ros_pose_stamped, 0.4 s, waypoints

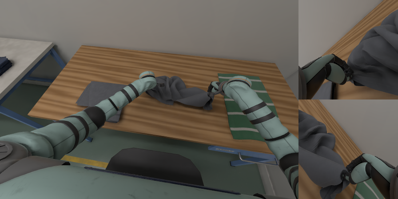R 509 -264 933, 0 0 -100, 100 7 0, 0, tips 13 36 103, 16 49 105, 3 48 105. L 559 95 867, 0 0 -100, -94 -35 -1, 0, tips 9 -39 101, 18 -45 104, 2 -48 105. Base. Head 8 55. Camera 80 9 1474, 54 8 -84, 14 -99 -1
right_pose: {position: {x: 0.5091, y: -0.2639, z: 0.9332}, orientation: {x: -0.682, y: -0.731, z: -0.001, w: 0.001}}
right_gripper: {position: 0.0003}
right_thumb: {thumb_x: 0.0133, thumb_y: 0.0357, thumb_z: 0.1027}
right_index: {index_x: 0.0162, index_y: 0.0487, index_z: 0.1053}
right_middle: {middle_x: 0.0032, middle_y: 0.0483, middle_z: 0.1046}
left_pose: {position: {x: 0.5593, y: 0.0949, z: 0.8666}, orientation: {x: -0.822, y: 0.570, z: -0.001, w: 0.002}}
left_gripper: {position: 0.0000}
left_thumb: {thumb_x: 0.0087, thumb_y: -0.0390, thumb_z: 0.1013}
left_index: {index_x: 0.0175, index_y: -0.0448, index_z: 0.1041}
left_middle: {middle_x: 0.0019, middle_y: -0.0484, middle_z: 0.1052}
base: {forward: 0.0000, left: 0.0000, turn_left: 0.000}
head: {pan: 0.140, tilt: 0.962}

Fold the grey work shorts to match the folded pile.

right_pose: {position: {x: 0.5115, y: -0.2664, z: 0.9535}, orientation: {x: -0.694, y: -0.720, z: -0.001, w: 0.002}}
right_gripper: {position: 0.0000}
right_thumb: {thumb_x: 0.0167, thumb_y: 0.0605, thumb_z: 0.0893}
right_index: {index_x: 0.0167, index_y: 0.0276, index_z: 0.0951}
right_middle: {middle_x: 0.0039, middle_y: 0.0390, middle_z: 0.1001}
left_pose: {position: {x: 0.5473, y: 0.1120, z: 0.9145}, orientation: {x: -0.774, y: 0.633, z: 0.002, w: 0.000}}
left_thumb: {thumb_x: 0.0158, thumb_y: -0.0617, thumb_z: 0.0883}
left_index: {index_x: 0.0164, index_y: -0.0287, index_z: 0.0959}
left_middle: {middle_x: 0.0040, middle_y: -0.0380, middle_z: 0.1005}
base: {forward: 0.0001, left: 0.0001, turn_left: 0.000}
